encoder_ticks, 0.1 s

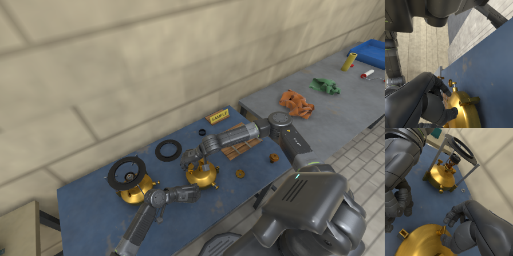R joints 85 31 -95 104 66 -51 29, 461 -3 119, 0 -1 -100, 63 78 -1, 22, tips 15 29 124, 24 65 125, 7 65 125, -10 40 65, -22 39 58. L joints 47 48 -62 113 106 -53 -112, 363 41 97, 43 -57 -70, 76 65 -6, 15, tips 15 -26 125, 15 -68 125, 7 -43 74, -10 -40 66, -22 -39 60. Torso joints 360. Base. Camera 39 205 939, 59 -33 -74, -54 -84 -5
3010,2398,971,3227,2799,1470,2383,22,15,29,124,24,65,125,7,65,125,-10,40,65,-22,39,58,2580,2595,1337,3331,3258,1446,778,15,15,-26,125,15,-68,125,7,-43,74,-10,-40,66,-22,-39,60,360,0,0,2048

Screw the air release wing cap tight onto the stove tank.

3004,2397,985,3147,3035,1510,1995,21,15,29,124,24,65,125,7,65,125,-10,40,66,-21,39,59,2580,2595,1337,3331,3258,1446,778,15,15,-26,125,15,-67,125,7,-43,74,-10,-40,65,-21,-39,60,360,0,0,2048
